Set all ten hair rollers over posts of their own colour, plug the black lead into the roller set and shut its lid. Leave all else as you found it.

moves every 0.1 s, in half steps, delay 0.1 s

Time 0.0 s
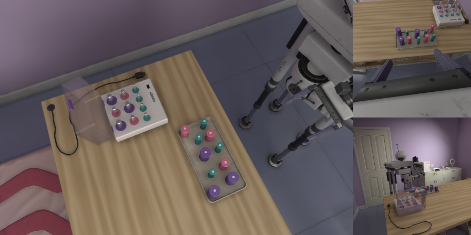C567 R589682323428565477457484589110e679715310

hold
R500496500
R500484500e500484500
R500468500e500468500
R500454500e500456500
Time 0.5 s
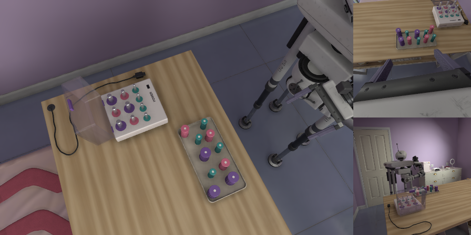C567 R589680323428565477457484589110e679714310

R500452500e498454499
R500454500e498454499
R500452500e500452500
R500452500e500452500
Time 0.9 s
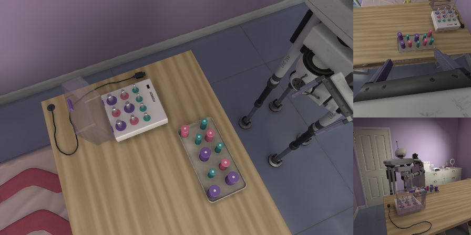C567 R589670323428565477457484589110e679704310

R500452500e500452500
R500454500e500454500
R500456500e500456500
R500460500e502458500
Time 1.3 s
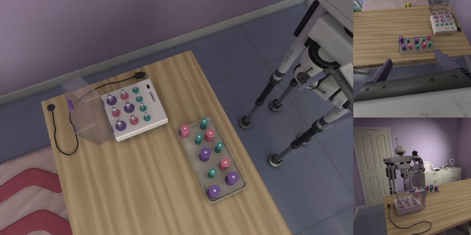C567 R589660323428565477457484589110e679694310

R500468500e504466501
R500482500
hold
hold
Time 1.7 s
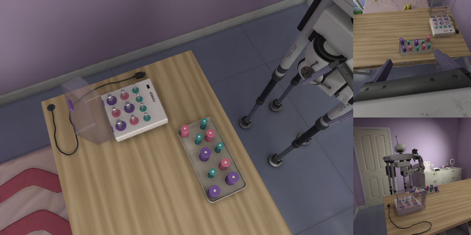C567 R589655323428565477457484589110e679687310

hold
hold
hold
R500500500e490504492
Re477508483
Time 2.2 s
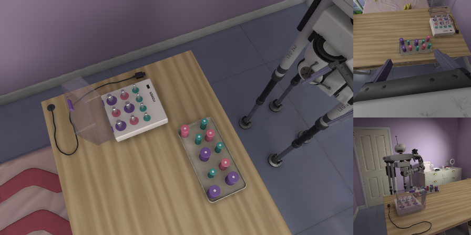C567 R589654323428565477457484589110e679688310

Re473506482
hold
hold
hold
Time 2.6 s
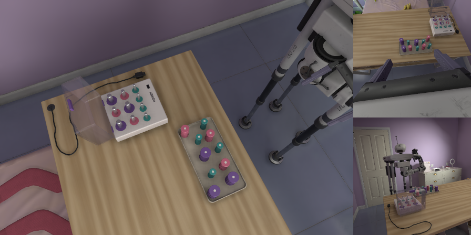C567 R589655323428565477457484589110e675689307

B500499500
B500496501
B499491503
B499486505
B499481507
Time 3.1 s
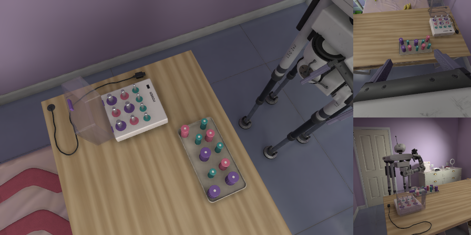C567 R589655324428565477457484589110e675689309

B499476508
B498472509
B498468510
B498465512
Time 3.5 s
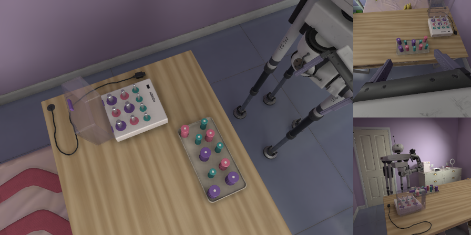C567 R586655331429565475455484588110e673689317

B498462513
B498460514
B498458514
B497456515
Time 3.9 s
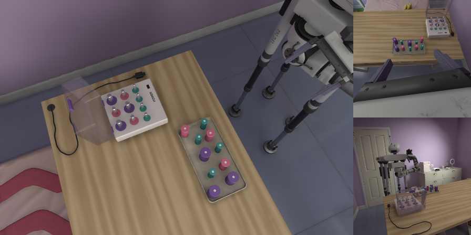C567 R581654342430565472451484586110e669689330

B497455515
B497455515
B498455515
B498456515
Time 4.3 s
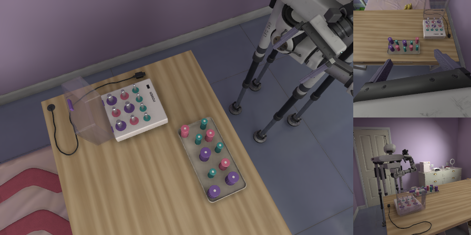C567 R576654355431565469448484584110e664689347

B498458514
B498460513
B498463513
B498466512
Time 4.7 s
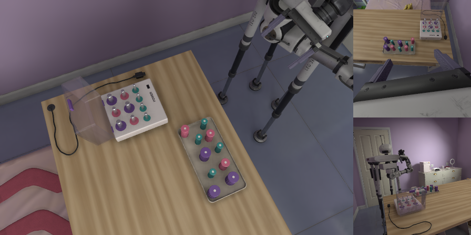C567 R569654366432565466444484582110e658689362

B498469510
B498473509
B499477508
B499482506
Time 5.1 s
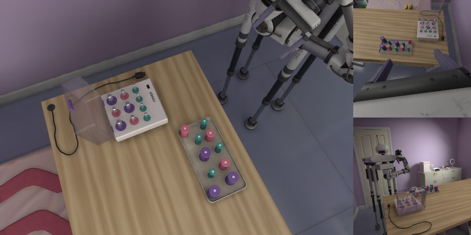C567 R565654374433565464442484580110e653689373

B499487504
B499493503
hold
hold
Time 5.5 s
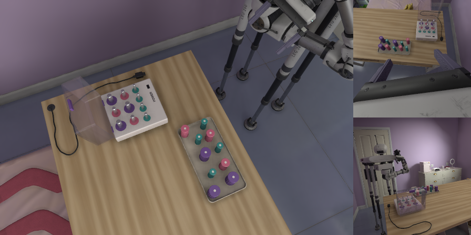C567 R563654377434565463441484579110e651689378

hold
hold
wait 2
R497498497500498502500
R494496491501494504500
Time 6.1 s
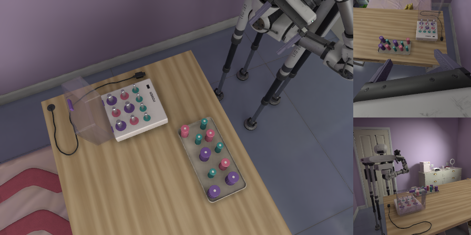C567 R564655377434565463441484579110e651689378

R490494484502490508500
R486492477503486512500
R484490469504484516500
R481486463503480520500
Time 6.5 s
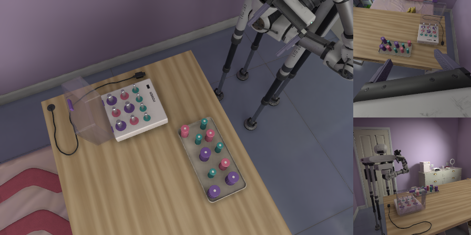C567 R562653374433562460437480575110e651689378

R478482458503476522500
R476480452504474526500
R477476446503472530500
R476474442502472533500
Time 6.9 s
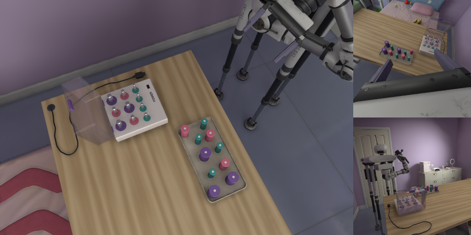C567 R557650365431553450429468563110e650689377

R476470440500472537500e495506497
R475466438501472541500e497508497
R479464437500472543500e495506497
R479460439496474546500e495510495
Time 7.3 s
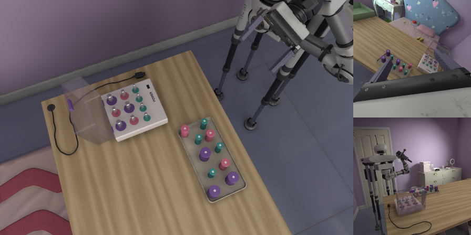C567 R552644352432536437429448548110e649691376

R480456443495476548500e497512495
R479454447493480549500e494510493
R479454454489484550500e492510494
R479452464487488550500e492512492
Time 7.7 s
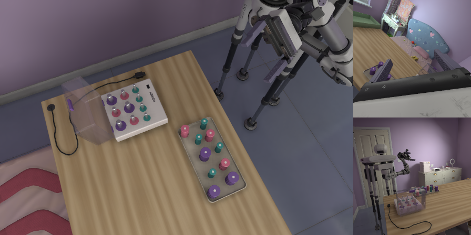C567 R548635340436512424443427538110e648693374

R479452474485494551500e494518491
R475452483483502549500e492516492
R472458496480508548500e492516492
R469462509478512544500e492514492
